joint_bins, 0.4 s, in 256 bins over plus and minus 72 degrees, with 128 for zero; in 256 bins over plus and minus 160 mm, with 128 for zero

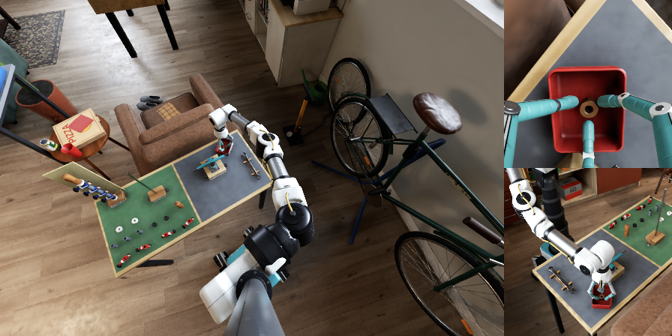R joints 66 31 -72 35 -107 76 -2, 685 -331 26, 0 0 -100, -100 -7 0, 30, tips 0 -21 199, 18 11 200, -19 12 200. Torso joints 403. Camera 38 -47 1166, 32 -26 -91, -63 -78 0

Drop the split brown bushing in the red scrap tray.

129 130 128 132 128 130 130 47 128 128 128 128 128 128 128 128 128 128
